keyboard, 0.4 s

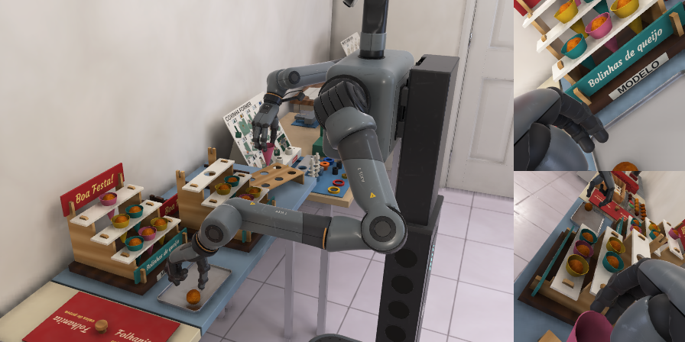R 31 632 1594, 1 100 0, -56 1 -83, 43, tips 17 17 123, 26 77 125, 6 77 125, -13 41 61. L -172 768 1021, 0 100 1, 91 0 -41, 46, tips 17 -16 124, 26 -78 125, 6 -78 125, -13 -40 67. Base. Camera 837, 0 42 91, 100 1 0

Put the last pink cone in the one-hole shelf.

R> a57 r44 s56 e1 x15
